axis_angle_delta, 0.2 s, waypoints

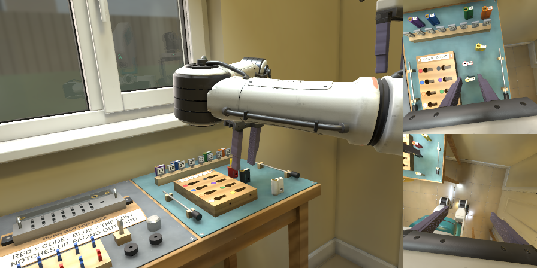R 304 -205 1145, 0 0 -100, 0 -100 0, 128. L 524 143 915, 21 0 -98, 1 -100 0, 48. Base. Camera -37 627 1174, 83 -52 -22, -55 -83 -9

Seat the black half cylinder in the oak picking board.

right position: 0.0 0.0 0.0
left position: 0.0 0.1 -0.7; rotation: 0.00 0.00 1.00 0.5
base: 0.0 0.0 0.0
